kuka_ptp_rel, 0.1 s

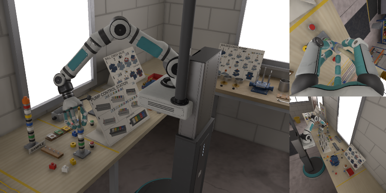R joints -37 50 88 30 67 -72, 398 404 959, -55 16 -82, 3 98 17, 38, tips 0 -26 146, 28 -7 147, 18 23 147, -14 22 146, -22 -8 145. Torso joints 778. Base. Camera -506 1332 1744, 44 -79 -43, -86 -51 4

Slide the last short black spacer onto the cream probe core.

GRIP(45.7)
